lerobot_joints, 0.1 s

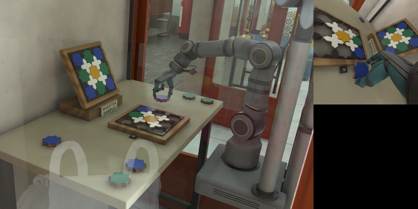R joints 17 -10 2 116 38 59 -75, 414 4 64, 0 0 -100, 72 70 0, 30, tips 13 10 104, 13 67 105, 5 38 53. Torso joints 338. Base. Camera -100 1164 533, 39 -84 -37, -89 -45 8
{"j1.pos": 17.2, "j2.pos": -9.9, "j3.pos": 1.5, "j4.pos": 115.5, "j5.pos": 37.7, "j6.pos": 59.4, "j7.pos": -75.2, "grip.pos": 37, "thumb_x.pos": 12.6, "thumb_y.pos": 9.8, "thumb_z.pos": 104.3, "index_x.pos": 12.9, "index_y.pos": 66.9, "index_z.pos": 105.3, "middle_x.pos": 5.4, "middle_y.pos": 37.7, "middle_z.pos": 53.1, "t1.pos": 337.6, "forward.pos": 0.0, "left.pos": 0.0, "turn_left.pos": 0.0}

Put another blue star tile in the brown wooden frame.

{"j1.pos": 13.4, "j2.pos": -17.9, "j3.pos": 3.1, "j4.pos": 122.8, "j5.pos": 39.1, "j6.pos": 65.0, "j7.pos": -81.1, "grip.pos": 18, "thumb_x.pos": 13.5, "thumb_y.pos": 18.1, "thumb_z.pos": 103.3, "index_x.pos": 13.5, "index_y.pos": 58.6, "index_z.pos": 104.3, "middle_x.pos": 5.4, "middle_y.pos": 37.7, "middle_z.pos": 53.0, "t1.pos": 337.6, "forward.pos": 0.0, "left.pos": 0.0, "turn_left.pos": 0.0}
